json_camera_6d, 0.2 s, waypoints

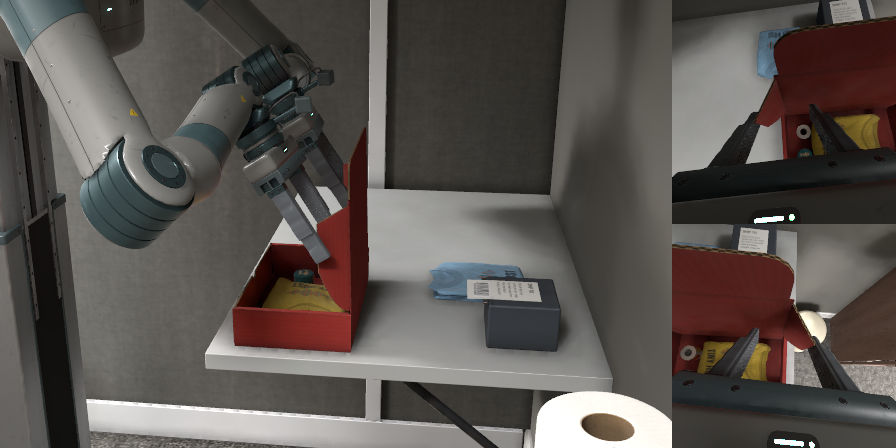R -14 28 1305, 53 83 17, -21 32 -92, 80. L 20 -58 1552, 54 80 24, -7 33 -94, 80. Base. Camera 634, 0 -94 -33
{"right": {"position": [-0.014, 0.028, 1.305], "rotation": [0.820, -0.454, -0.348, -0.212, 0.323, -0.922], "gripper": 0.080}, "left": {"position": [0.020, -0.058, 1.552], "rotation": [0.837, -0.493, -0.237, -0.071, 0.332, -0.941], "gripper": 0.080}, "base": [0.000, 0.000, 0.000]}

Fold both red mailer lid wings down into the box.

{"right": {"position": [-0.014, 0.029, 1.305], "rotation": [0.821, -0.456, -0.345, -0.208, 0.323, -0.923], "gripper": 0.080}, "left": {"position": [0.020, -0.058, 1.552], "rotation": [0.837, -0.493, -0.237, -0.071, 0.332, -0.941], "gripper": 0.080}, "base": [0.000, 0.000, 0.000]}
